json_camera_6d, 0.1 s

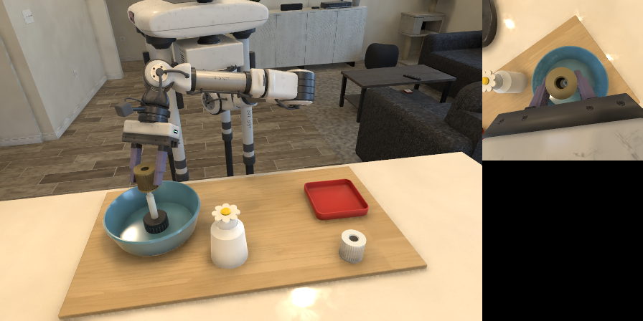R -206 39 675, -11 99 -4, -97 -10 23, 46. Camera 1450, -4 -85 -52
{"arm": {"position": [-0.206, 0.039, 0.675], "rotation": [-0.225, -0.067, -0.972, -0.968, -0.095, 0.231], "gripper": 0.046}}

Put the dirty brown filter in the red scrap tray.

{"arm": {"position": [-0.166, 0.013, 0.667], "rotation": [-0.155, -0.062, -0.986, -0.986, -0.050, 0.158], "gripper": 0.040}}
